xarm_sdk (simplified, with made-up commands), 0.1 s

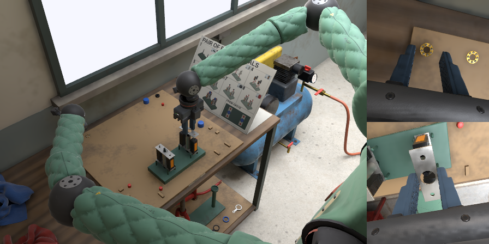R 727 -172 156, 0 0 -100, -5 -100 0, 27. L 1114 116 56, 45 -3 -89, -7 -100 0, 35. Camera 86 550 1050, 51 -55 -66, -74 -67 -1
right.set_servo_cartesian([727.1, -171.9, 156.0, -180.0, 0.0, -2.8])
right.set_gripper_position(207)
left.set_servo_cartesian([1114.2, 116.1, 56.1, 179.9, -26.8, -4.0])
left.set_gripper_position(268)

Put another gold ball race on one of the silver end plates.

right.set_servo_cartesian([729.0, -170.7, 155.6, -179.9, 0.0, -2.3])
right.set_gripper_position(0)
left.set_servo_cartesian([1121.2, 115.0, 38.9, 180.3, -27.0, -4.2])
